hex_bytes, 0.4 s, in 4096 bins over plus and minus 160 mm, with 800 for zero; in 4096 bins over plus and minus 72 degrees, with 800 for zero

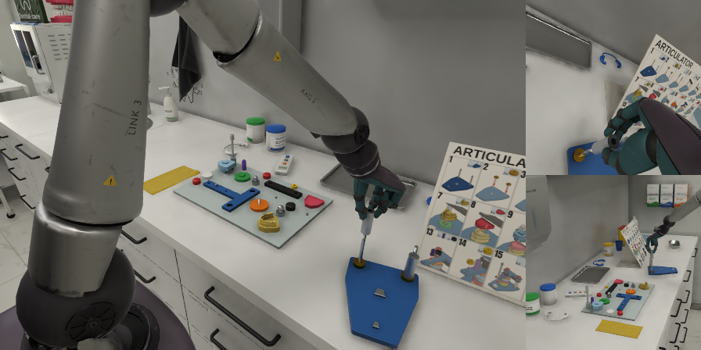R 219 385 545, -1 100 1, 89 1 46, 14, tips 14 33 124, 24 61 125, 6 62 125, -10 42 59, -22 40 53. Base. Camera 549, 0 48 88, 100 1 0

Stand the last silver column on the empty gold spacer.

7F57FEA337FC807800FF7800800800800800800800800800800800800800800800800800800
